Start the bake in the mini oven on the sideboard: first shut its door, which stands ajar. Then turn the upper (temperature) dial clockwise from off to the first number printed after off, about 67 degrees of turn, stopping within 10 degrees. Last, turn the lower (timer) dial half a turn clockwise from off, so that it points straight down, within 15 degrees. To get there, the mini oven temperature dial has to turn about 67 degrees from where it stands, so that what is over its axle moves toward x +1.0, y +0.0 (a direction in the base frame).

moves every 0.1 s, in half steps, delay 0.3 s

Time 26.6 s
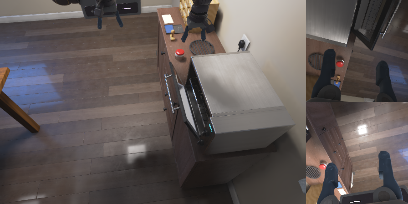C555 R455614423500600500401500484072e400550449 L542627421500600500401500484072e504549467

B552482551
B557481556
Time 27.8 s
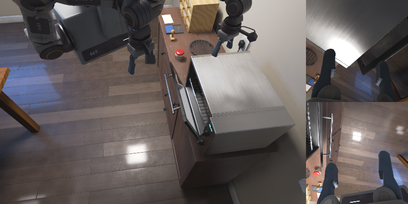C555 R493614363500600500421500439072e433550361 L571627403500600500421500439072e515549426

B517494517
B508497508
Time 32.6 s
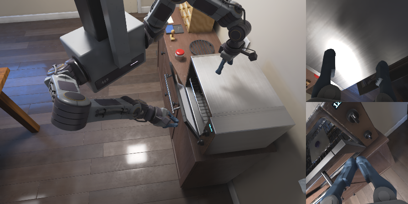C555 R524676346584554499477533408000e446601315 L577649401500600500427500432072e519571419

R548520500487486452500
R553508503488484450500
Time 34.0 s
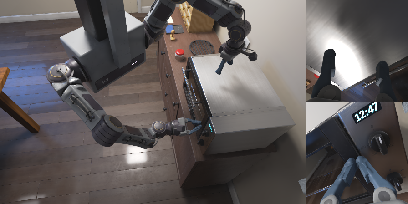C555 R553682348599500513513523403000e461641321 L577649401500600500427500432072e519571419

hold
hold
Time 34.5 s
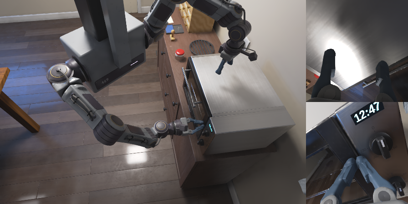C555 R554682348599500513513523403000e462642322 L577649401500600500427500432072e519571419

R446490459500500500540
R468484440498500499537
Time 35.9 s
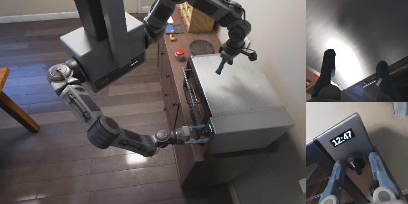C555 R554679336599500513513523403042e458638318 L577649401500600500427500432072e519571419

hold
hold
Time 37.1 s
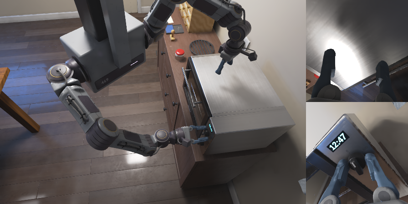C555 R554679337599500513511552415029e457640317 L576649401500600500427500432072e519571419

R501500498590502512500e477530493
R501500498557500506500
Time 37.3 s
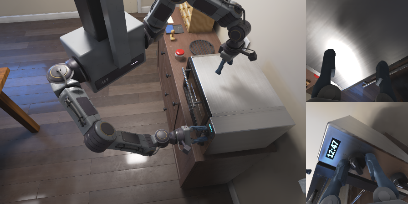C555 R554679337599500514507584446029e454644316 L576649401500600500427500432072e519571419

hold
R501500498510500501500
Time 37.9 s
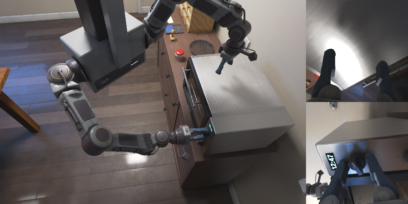C555 R554679337599500513502599485029e451648315 L577649401500600500427500432072e519571419

hold
hold
R500500500
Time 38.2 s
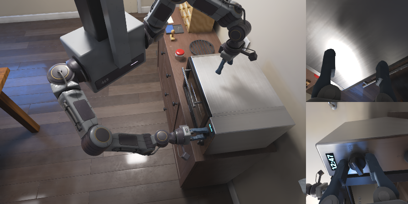C555 R554679337599500514502599485029e451648315 L577649401500600500427500432072e519571419

hold
hold
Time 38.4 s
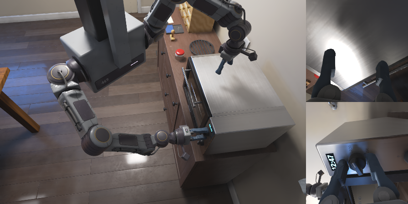C555 R554679336599500513502599485036e451648315 L577649401500600500427500432072e519571419

R490500499
R472500496
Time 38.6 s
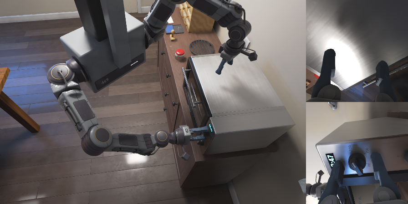C555 R554679336599500513502599485048e451648315 L577649401500600500427500432072e519571419

R454514494
R445536494
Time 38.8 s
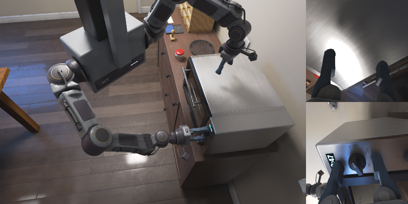C555 R554679336599500513502599485048e451648315 L577649401500600500427500432072e519571419

R452562494
R470584497
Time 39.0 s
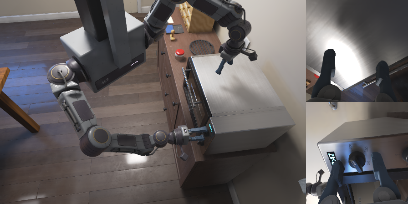C555 R552679336599500513502599485048e450647314 L577649401500600500427500432072e519571419

R487598500
R503602503
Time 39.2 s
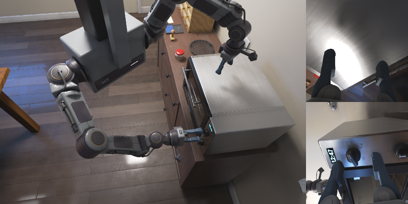C555 R546683335599500513502599485048e446649312 L577649401500600500427500432072e519571419

R519590506
R536564506
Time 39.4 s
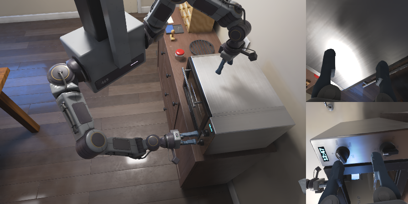C555 R545691335599500514502599485048e446655315 L577649401500600500427500432072e519571419

R546536507500502500494
R546516507
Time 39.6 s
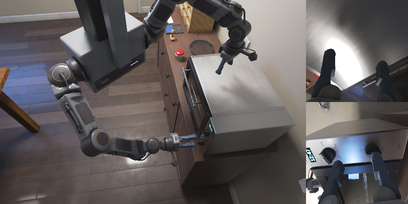C555 R545697335599500514502599485048e447658317 L577649401500600500427500432072e519571419

R536506505
hold
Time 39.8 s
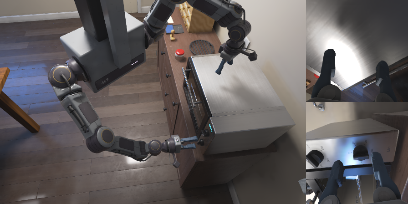C555 R548702336599500514502599485048e449663322 L576649401500600500427500432072e519571419

hold
hold
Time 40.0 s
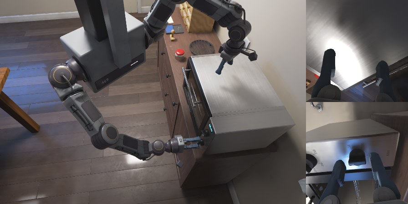C555 R553703337599500513502599485042e453666328 L577649401500600500427500432072e519571419

R502500501500500500460
R500500500500500500460
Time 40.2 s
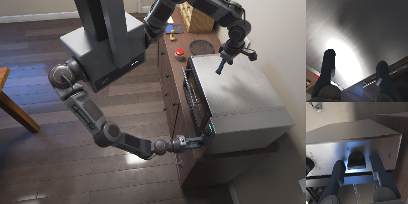C555 R554703337599500513502599485042e454667329 L577649401500600500427500432072e519571419

R500500500500500500460
R500500500500500500460
hold
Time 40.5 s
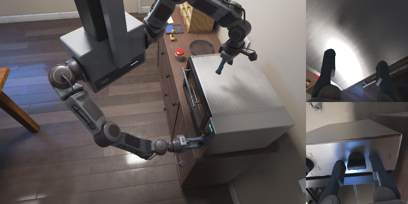C555 R554703337599500513502599485042e454667329 L577649401500600500427500432072e519571419

hold
hold
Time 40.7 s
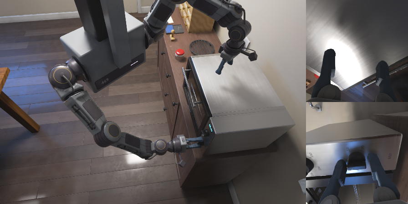C555 R554703337599500513502599485033e454667329 L577649401500600500427500432072e519571419

hold
R501500498512500502500
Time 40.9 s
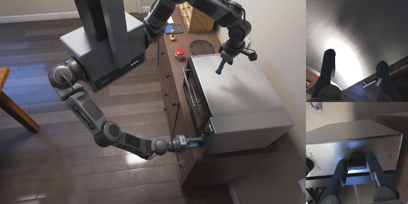C555 R554703337599500513502599485031e454667329 L577649401500600500427500432072e519571419

R501500498536500505500
R501500498570500510500
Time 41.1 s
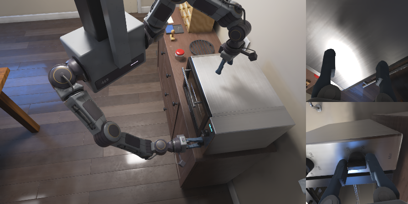C555 R554703337599500513502599485030e454667329 L577649401500600500427500432072e519571419

R501500498602500514500
R501500498626500517500
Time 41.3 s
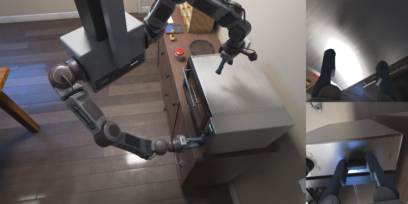C555 R554703337599500513502599488030e454667329 L577649401500600500427500432072e519571419

R501500498640500519500
R501502498644500520500
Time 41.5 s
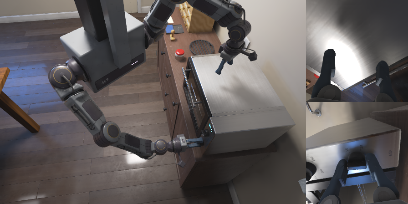C555 R554703337599500513499600508030e452668329 L576649401500600500427500432072e519571419

R501502498646500521500
R500502500646500521500
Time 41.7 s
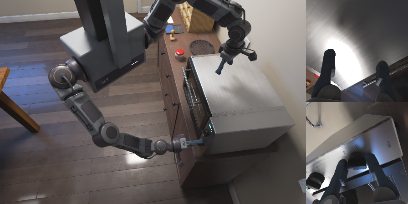C555 R554703337599500514494590542030e451669329 L576649401500600500427500432072e519571419

R500502500648502521500
R500502500648502521500
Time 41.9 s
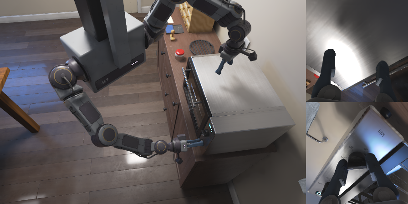C555 R554703337599500514490566574030e449671329 L576649401500600500427500432072e519571419

R500502500648502521500e477528520
R500502500647502519500
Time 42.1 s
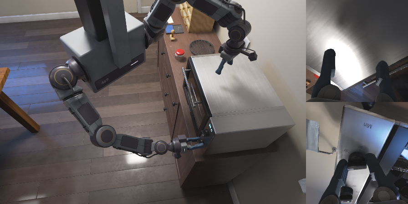C555 R554703337599500514487531594030e447672330 L576649401500600500427500432072e519571419

R500502500649502519500
R500502500644502520500
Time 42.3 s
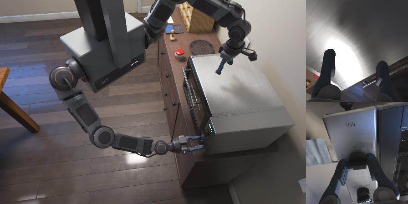C555 R554703337599500514486490599030e446674331 L576649401500600500427500432072e519571419

R500502500640500519500
R500502500626500517500
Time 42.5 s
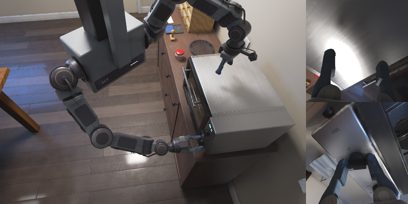C555 R554703337599500514488452587030e444677333 L576649401500600500427500432072e519571419

R500502500604500514500
R500502500574500512500
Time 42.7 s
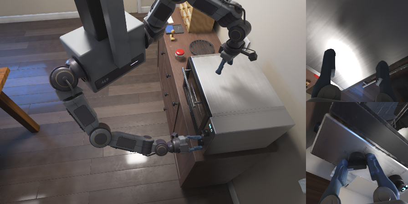C555 R554703337599500513492421561030e443678334 L577649401500600500427500432072e519571419

R500502500542500506500
hold
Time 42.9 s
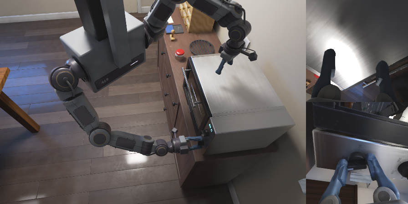C555 R554703337599500513495407537030e443679335 L577649401500600500427500432072e519571419

hold
hold
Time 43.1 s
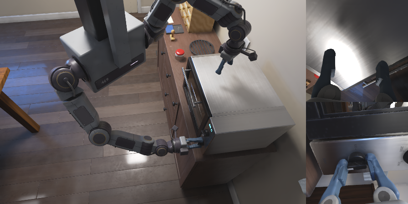C555 R554703337599500514498401510030e443680337 L577649401500600500427500432072e519571419

hold
R500500500500502500518
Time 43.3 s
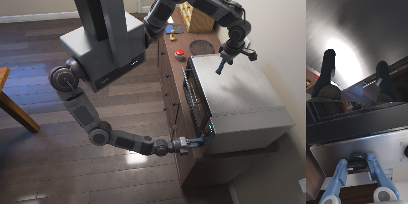C555 R554703337599500514499400506030e443680337 L577649401500600500427500432072e519571419

hold
hold
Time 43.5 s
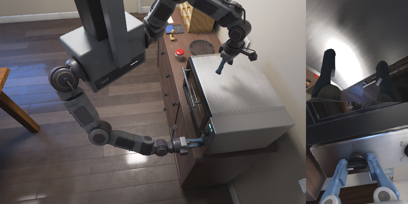C555 R554703337599500514499400505030e443680337 L577649401500600500427500432072e519571419

R499500502500500500500
hold
